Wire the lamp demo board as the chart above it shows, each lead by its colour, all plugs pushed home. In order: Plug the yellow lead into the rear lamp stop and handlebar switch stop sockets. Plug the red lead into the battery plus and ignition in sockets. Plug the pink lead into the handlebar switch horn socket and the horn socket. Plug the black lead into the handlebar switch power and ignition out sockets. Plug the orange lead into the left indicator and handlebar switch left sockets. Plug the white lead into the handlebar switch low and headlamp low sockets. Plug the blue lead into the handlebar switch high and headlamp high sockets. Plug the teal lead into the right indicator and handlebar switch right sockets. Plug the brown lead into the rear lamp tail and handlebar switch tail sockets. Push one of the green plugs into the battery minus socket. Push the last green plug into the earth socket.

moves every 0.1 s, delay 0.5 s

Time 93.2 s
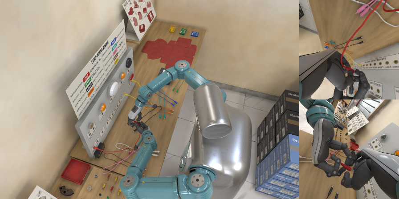C550 R476788442500600500425500434012t518528607i518566608m506544573e550729502 L478785441432493573452429448000t518465606i519443608m507455562e479751329

R488481491501536500500 L486496488499496499500
R486488490500539500500 L476493480499493499500
R485492491500536500500 L468490473499490498500
R489495494500525500500 L462489469498488497500e494481477
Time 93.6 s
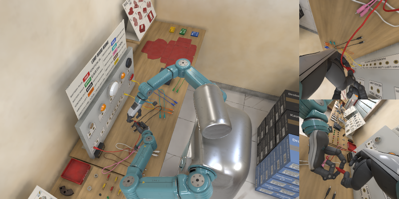C550 R475778442500600500418500442012t518528607i518566608m506544574e550724502 L478785441432493573452429448000t518465606i519443608m507455562e480751329

R495498497500512500500 L459487467498487497500
L458487466498487498500
L458487466498487498500t502482490i504520486
L457487467498487497500
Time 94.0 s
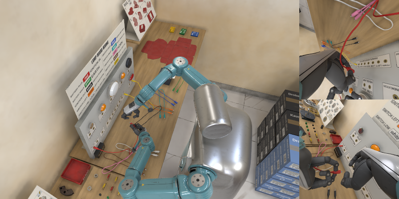C550 R469772438500600500400500492012t518528607i518566608m506544574e542719496 L468783433425495566456430444000t518465606i519443608m507455562e478748323

L454488469498487497500
L454490477499488497500
L456492487499491498500
L463495496500495499500
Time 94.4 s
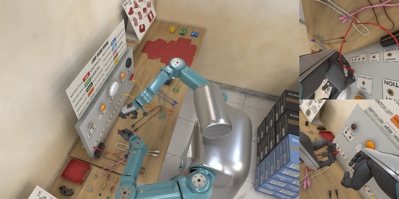C550 R468771437500600500400500502012t518528607i518566608m506544574e539718494 L450778418414500550464429439000t518465606i519443609m507455562e477740312

R500500500 L472498502
L483500504
L493499503
hold
